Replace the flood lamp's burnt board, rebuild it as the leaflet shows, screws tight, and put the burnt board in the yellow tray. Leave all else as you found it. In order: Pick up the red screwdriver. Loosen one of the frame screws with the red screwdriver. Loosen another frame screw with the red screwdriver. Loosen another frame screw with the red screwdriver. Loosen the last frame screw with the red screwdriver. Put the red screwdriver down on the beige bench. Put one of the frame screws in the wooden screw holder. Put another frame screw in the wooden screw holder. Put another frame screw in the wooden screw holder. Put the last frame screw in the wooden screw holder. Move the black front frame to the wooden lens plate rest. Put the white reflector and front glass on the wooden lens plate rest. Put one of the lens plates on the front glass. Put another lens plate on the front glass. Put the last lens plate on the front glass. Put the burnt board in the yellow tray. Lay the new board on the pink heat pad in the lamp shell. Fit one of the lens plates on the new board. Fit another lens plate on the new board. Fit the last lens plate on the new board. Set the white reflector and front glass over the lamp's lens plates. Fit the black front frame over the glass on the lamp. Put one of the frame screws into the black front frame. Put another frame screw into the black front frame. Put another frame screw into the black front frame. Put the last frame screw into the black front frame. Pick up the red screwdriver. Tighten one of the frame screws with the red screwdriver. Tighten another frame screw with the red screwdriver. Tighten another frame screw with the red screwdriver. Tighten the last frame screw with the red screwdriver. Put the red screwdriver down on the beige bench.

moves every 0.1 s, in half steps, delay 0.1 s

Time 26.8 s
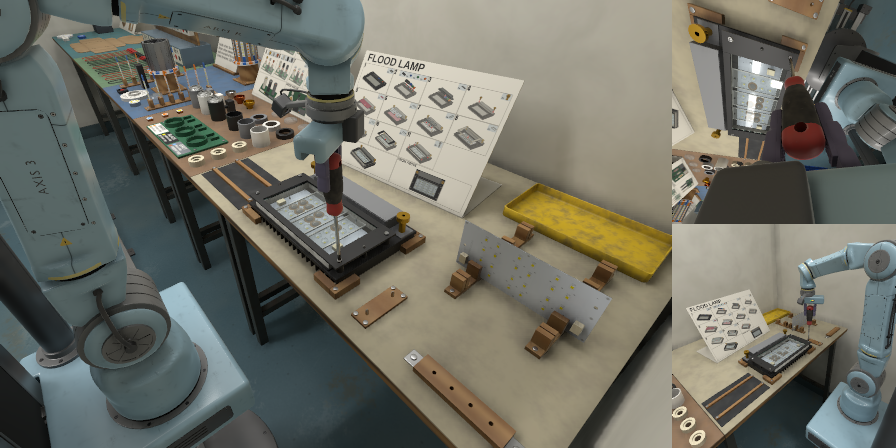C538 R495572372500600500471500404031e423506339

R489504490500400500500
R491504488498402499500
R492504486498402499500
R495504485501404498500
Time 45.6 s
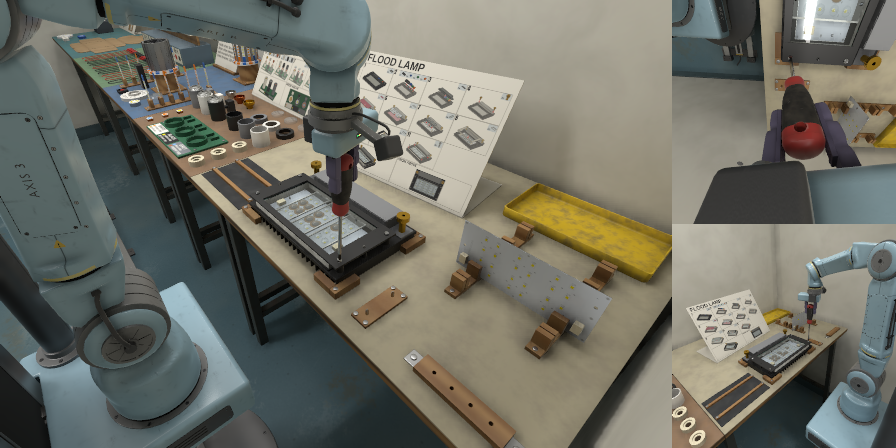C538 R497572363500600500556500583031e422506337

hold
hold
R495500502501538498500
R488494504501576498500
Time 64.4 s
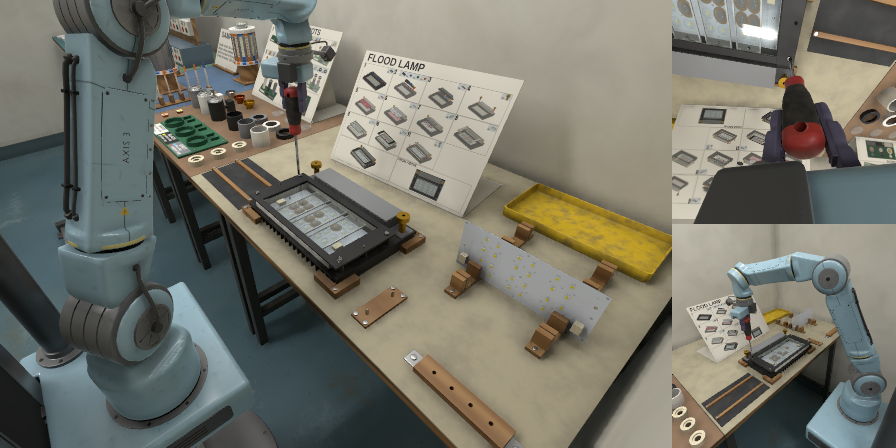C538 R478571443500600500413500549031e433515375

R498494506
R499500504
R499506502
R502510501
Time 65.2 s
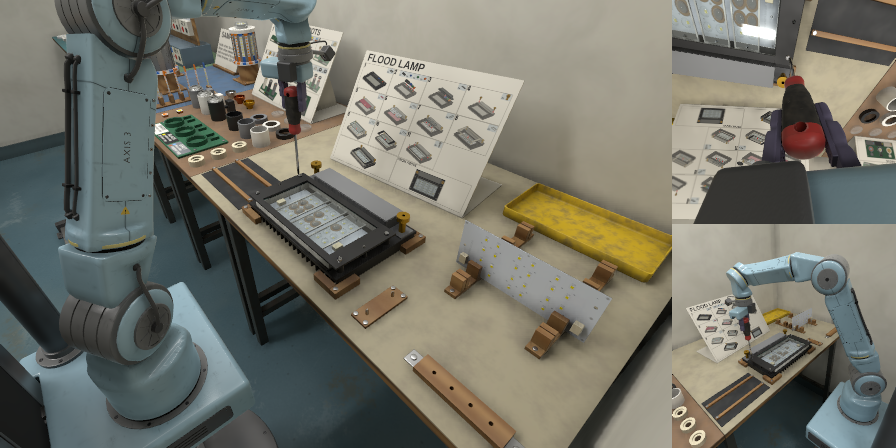C538 R477571444500600501413500549031e433515376

R502504501
R502496501
R505494498
R506494496
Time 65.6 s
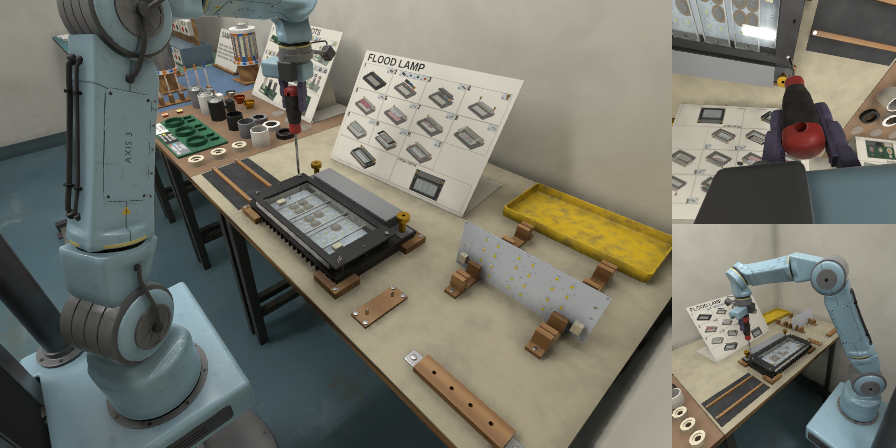C538 R478571444500600500413500549031e433515376

R505502498
R503508499
R500510500
R500508500
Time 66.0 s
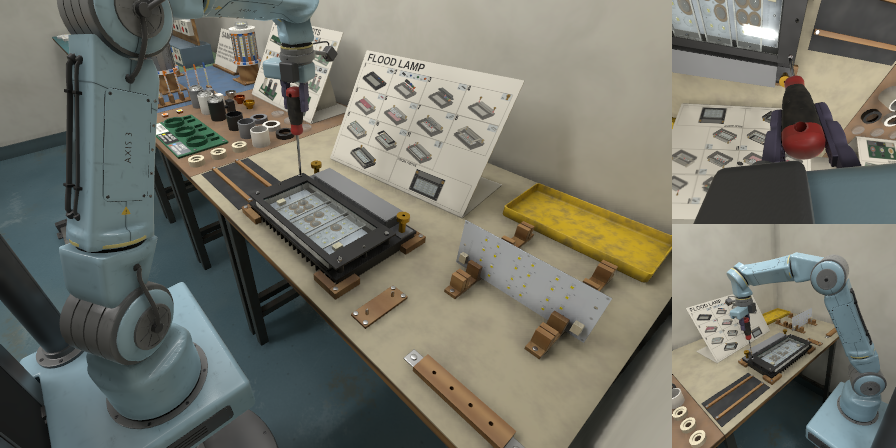C538 R478572443500600500413500549031e433515376

R500506500
hold
hold
R497506508498454499500
R496506516498410499500
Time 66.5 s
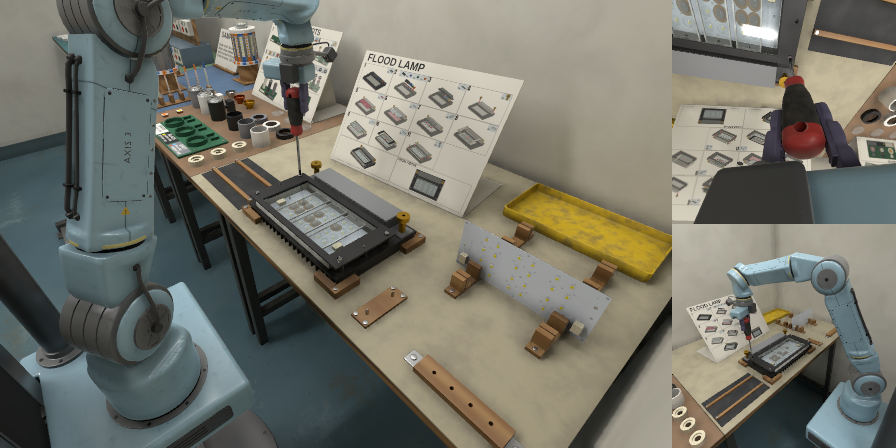C538 R478572443500600501413500549031e433515376

R494506517498394499500
R491506514500392500500
R488506510500394500500
R486506508498394499500
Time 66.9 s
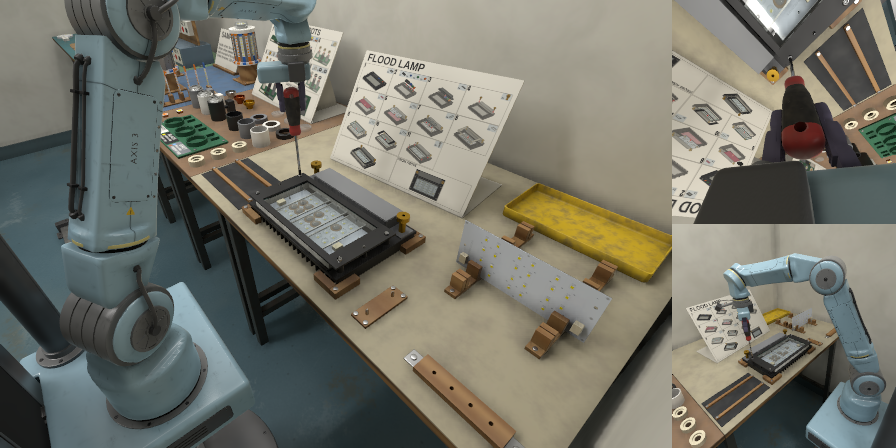C538 R477572446500600501403500477031e435516376

R485506505498396499500
R485504501498394499500
R485504499498394499500
R485504494498392499500
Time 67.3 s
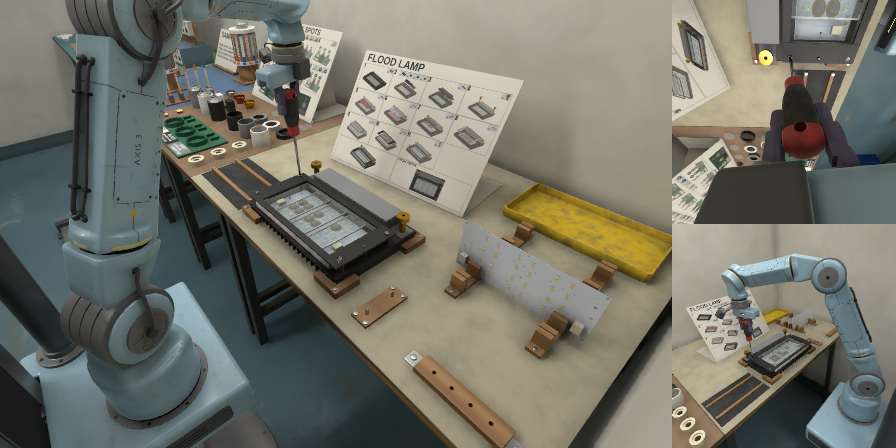C538 R473572447500600500448500414031e437515375

R486504491498394499500
R490504488500394500500
R492504486498396499500
R495504485499398497500
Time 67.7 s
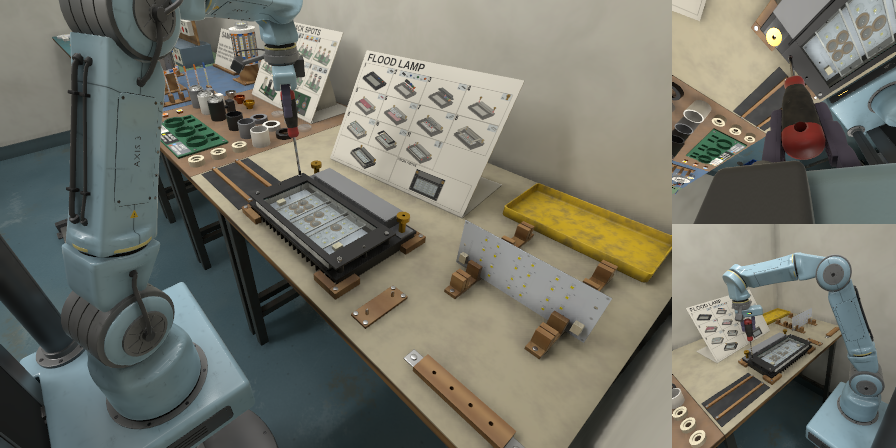C538 R470572445500600500526501403031e437514371

R497504484499400497500
R502504484500400500500
R506504485498402499500
R507504486501402498500
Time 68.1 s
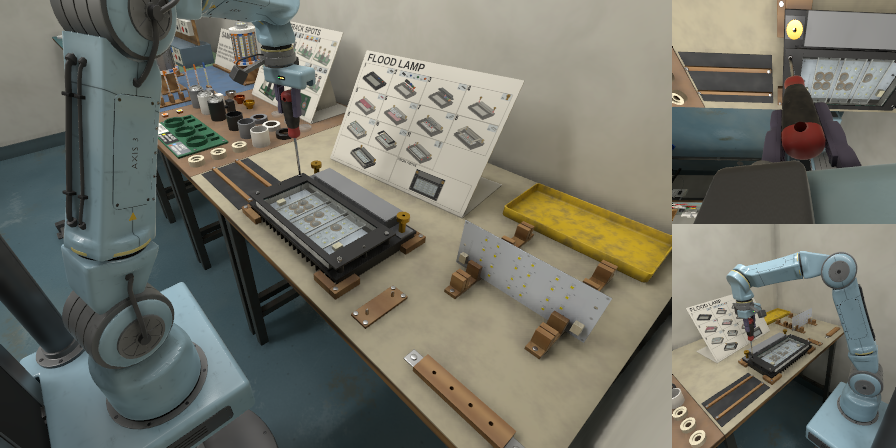C538 R469572442499600500586501448031e438513368

R509504486501402498500
R512504490501402498500
R514504490501402498500
R515504493501404498500
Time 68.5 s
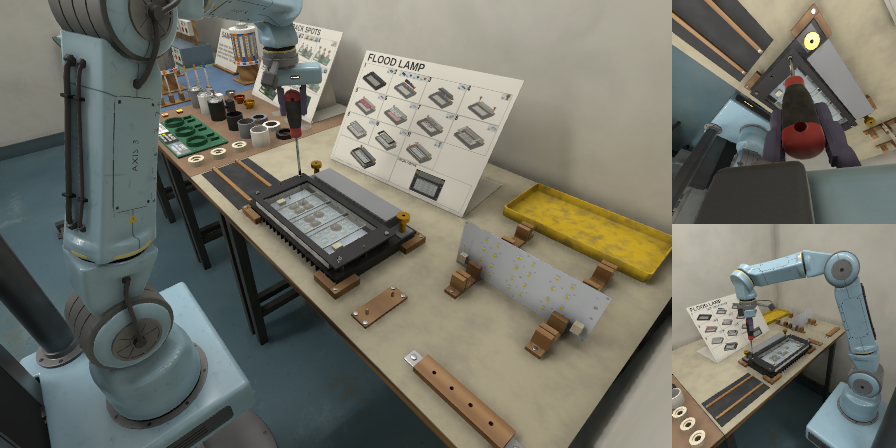C538 R470572439499600500598501520031e440512365

R517504495501402498500
R518504498501404498500
R519504501500404500500
R519504505500400500500
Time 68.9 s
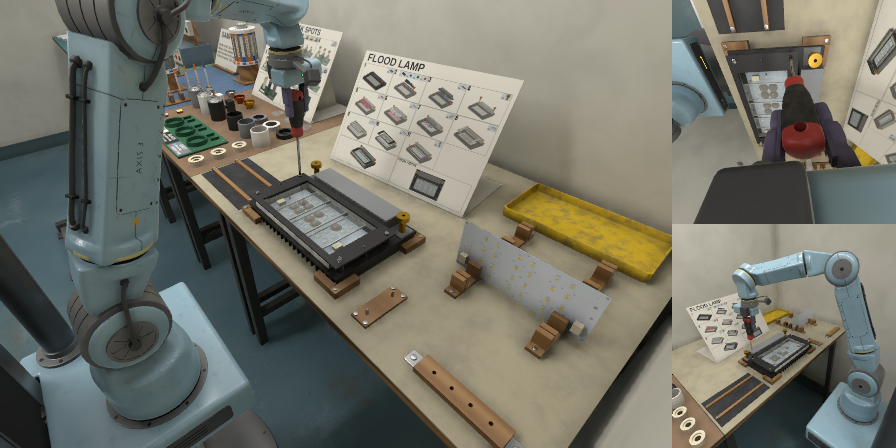C538 R473572438500600500559500581031e442513364

R516504508500400500500
R509502505501446498500
R498496499503526499500
R489492494503582499500
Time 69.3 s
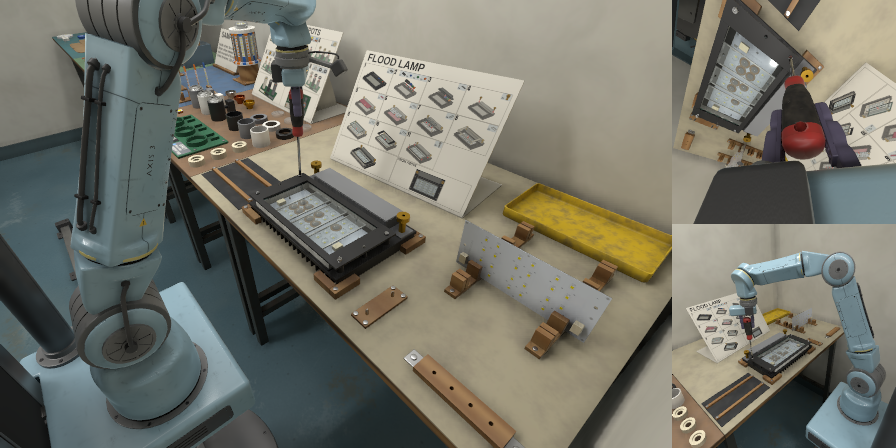C538 R476572439500600499501501600031e446514364

R484492496501598498500
R484496498501598498500
R485500501500596500500
R484500503500598500500
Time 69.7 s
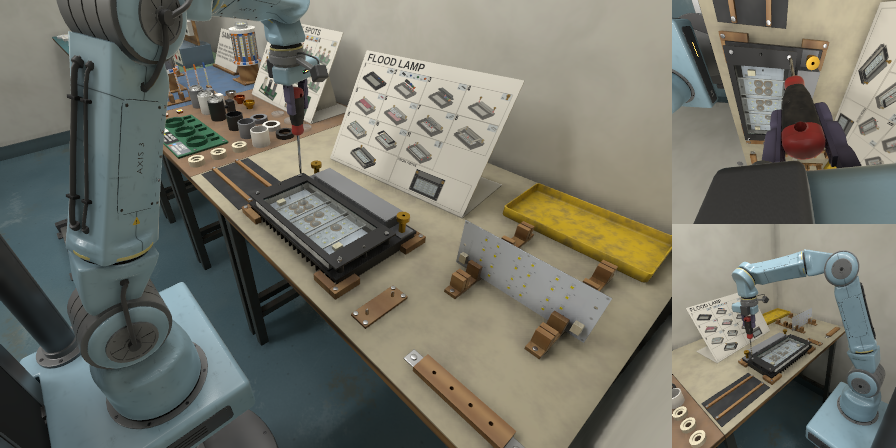C538 R474571438501600500563500578031e442513364

R486500508500596500500
R488500510500596500500
R489500513500596500500
R491500514500598500500
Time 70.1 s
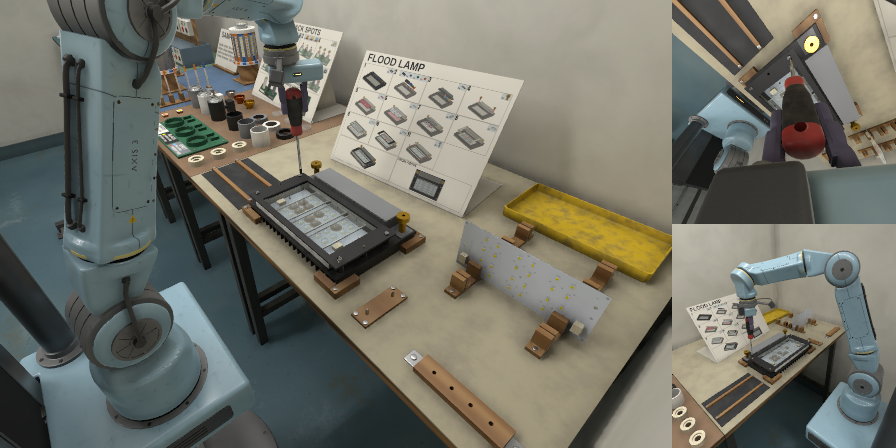C538 R470571439500600500599500515031e439512365

R493498514500596500500
R496500516500598500500
R500500517500598500500
R503500516501600498500
